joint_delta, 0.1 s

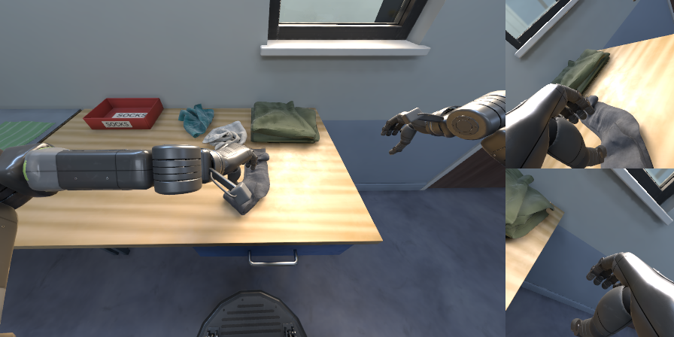R joints 73 77 -53 101 61 -63 35, 562 -459 922, 17 -3 -98, 97 -17 18, 63, tips 15 8 124, 21 86 125, 4 86 125, -12 86 122, -28 88 110. L joints 99 38 -88 130 45 -67 68, 449 5 909, 21 -14 -97, -79 55 -26, 50, tips 15 -14 124, 21 -79 125, 4 -80 125, -13 -80 122, -28 -82 109. Torso joints 187. Base. Head -2 39. Camera 156 -5 1267, 66 -3 -75, -4 -100 0

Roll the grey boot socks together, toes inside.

R500500500500500500500501i500500500m500500500r500500500l500500500 L482541488519509549450497t500496500i500502500m500501500r500501500l500502500 B500500500 E501500
